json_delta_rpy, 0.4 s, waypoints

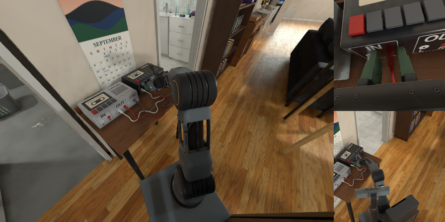R 631 -40 54, 75 39 -54, 46 -89 0, 30. Base. Camera 11 131 489, 61 -30 -73, -45 -89 0

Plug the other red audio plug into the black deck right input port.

{"arm": {"position": {"x": -29.1, "y": -14.9, "z": 50.4}, "rotation": {"roll": 0.0, "pitch": 0.1, "yaw": 0.2}}}
